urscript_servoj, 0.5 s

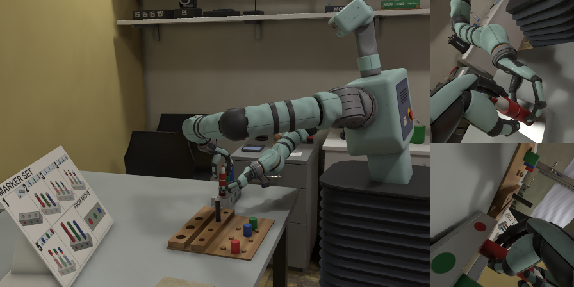R joints 69 18 -84 87 -15 -34 22, 512 168 66, 90 28 -34, -30 95 0, 20, tips 12 22 105, 19 54 106, 5 54 105. L joints 79 58 -74 83 -79 80 79, 517 169 118, 0 1 -100, 33 95 1, 38, tips 12 -14 104, 20 -64 106, 6 -65 105. Torso joints 196. Base. Camera -231 1541 610, 48 -85 -24, -88 -48 -3
servoj([1.2018, 0.3160, -1.4716, 1.5127, -0.2591, -0.5902, 0.3829]) # right
rq_move(193) # right
set_thumb([0.012, 0.022, 0.105]) # right
set_index([0.019, 0.054, 0.106]) # right
set_middle([0.005, 0.054, 0.105]) # right
servoj([1.3808, 1.0165, -1.2958, 1.4429, -1.3873, 1.3967, 1.3706]) # left
rq_move(134) # left
set_thumb([0.012, -0.014, 0.104]) # left
set_index([0.020, -0.064, 0.106]) # left
set_middle([0.006, -0.065, 0.105]) # left
set_torso([0.196])
set_base([0.000, 0.000, 0.0000])

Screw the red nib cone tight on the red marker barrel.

servoj([1.2009, 0.3160, -1.4708, 1.5104, -0.2616, -0.5878, 0.3836]) # right
rq_move(239) # right
set_thumb([0.014, 0.037, 0.100]) # right
set_index([0.018, 0.046, 0.103]) # right
set_middle([0.005, 0.047, 0.102]) # right
servoj([1.2928, 1.1775, -1.2583, 1.7579, -1.5736, 0.8952, 2.3365]) # left
set_thumb([0.012, -0.013, 0.104]) # left
